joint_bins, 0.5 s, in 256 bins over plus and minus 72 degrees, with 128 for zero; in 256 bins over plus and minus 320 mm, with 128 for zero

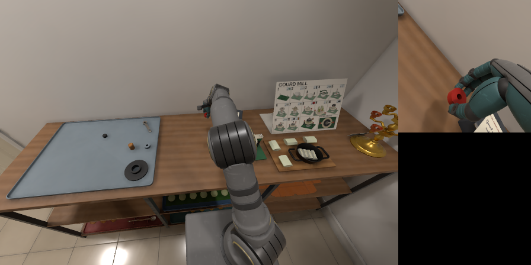R joints -33 30 -40 87 38 36 -28, 608 50 165, 1 1 -100, 99 11 1, 20, tips 12 21 105, 21 53 106, 5 53 105. Torso joints 489. Base. Head -6 47. Camera 19 151 661, 68 -7 -73, -10 -99 0

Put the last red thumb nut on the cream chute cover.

136 121 116 140 130 127 127 15 128 128 128 128 128 128 128 128 128 128 128 128 128 128 128
